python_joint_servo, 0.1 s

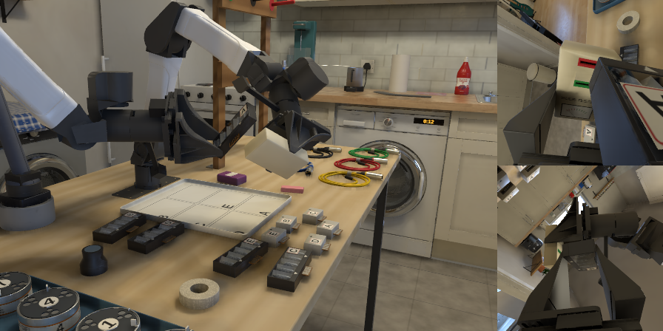R joints 65 16 124 -50 125 29, 351 142 168, 87 50 -1, -44 76 48, 41. L joints 4 13 106 20 49 87, 484 126 165, 45 -69 -57, -73 9 -68, 56. Camera 738 -531 336, -41 87 -26, 90 43 2
right.servo_j([1.143, 0.288, 2.160, -0.868, 2.188, 0.506])
right.gripper.move(0.041)
left.servo_j([0.067, 0.225, 1.849, 0.351, 0.848, 1.520])
left.gripper.move(0.056)

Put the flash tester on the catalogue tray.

right.servo_j([1.138, 0.287, 2.155, -0.860, 2.187, 0.512])
right.gripper.move(0.031)
left.servo_j([0.067, 0.225, 1.849, 0.349, 0.848, 1.521])
left.gripper.move(0.046)
